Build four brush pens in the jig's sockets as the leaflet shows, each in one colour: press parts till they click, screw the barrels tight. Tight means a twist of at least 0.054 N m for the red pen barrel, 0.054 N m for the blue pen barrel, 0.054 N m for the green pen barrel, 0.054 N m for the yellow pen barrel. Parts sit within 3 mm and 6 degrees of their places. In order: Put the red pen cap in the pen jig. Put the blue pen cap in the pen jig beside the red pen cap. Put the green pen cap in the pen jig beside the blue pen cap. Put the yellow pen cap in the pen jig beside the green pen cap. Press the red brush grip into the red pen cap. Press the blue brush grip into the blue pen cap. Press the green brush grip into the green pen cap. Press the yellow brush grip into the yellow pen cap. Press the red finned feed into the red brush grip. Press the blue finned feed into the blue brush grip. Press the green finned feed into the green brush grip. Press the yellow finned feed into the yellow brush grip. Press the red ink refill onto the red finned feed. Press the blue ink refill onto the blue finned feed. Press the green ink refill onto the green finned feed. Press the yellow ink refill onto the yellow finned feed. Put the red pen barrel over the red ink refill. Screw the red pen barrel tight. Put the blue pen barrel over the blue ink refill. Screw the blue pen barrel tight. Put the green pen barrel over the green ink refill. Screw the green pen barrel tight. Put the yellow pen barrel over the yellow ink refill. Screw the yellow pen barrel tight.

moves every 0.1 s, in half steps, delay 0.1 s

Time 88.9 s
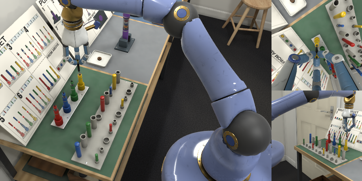C549 R459661422500600500520500402005t500490647i509505647m490505647e537597398

R500510500
R500510500
R500516500t500508496i487494492m513495493
R500526500
R502532501e500504503
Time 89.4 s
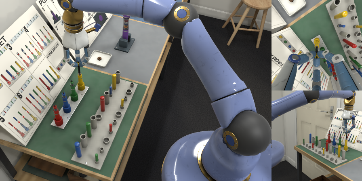C549 R459663422500600500520500402005t500490647i509505647m490505647e538599399

R502530501
R500528500
R500526500
R500518500
R500510500
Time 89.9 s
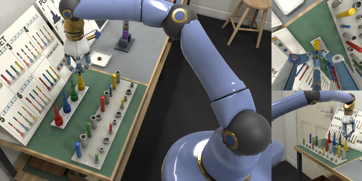C549 R459672422500600500520500402005t500490647i509505647m490506647e537601400

R500508500
R500508500
R500506500
R500506500
hold
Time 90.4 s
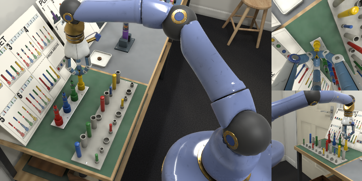C549 R459674422500600500520500402005t500490646i509505647m490506647e537601401

hold
R500502500t500504498i493497497m507498497
R500500500t500499500i499500500m501500500
R502498501i501500500m499500500
R502498501t500499500i501501500m499501500
R500496500t500498499i502501499m498501499
R501488498t500497499i502501499m498501499
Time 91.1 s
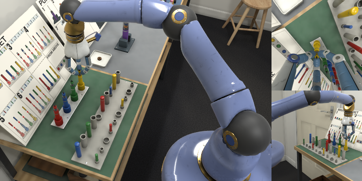C549 R459673422500600500520500402009t500488647i510506647m488507647e538601401

R505468494t500494500i505503499m495503499
R509454484i505503500m496503500
R528464456
R547488428m499501500
R557506413
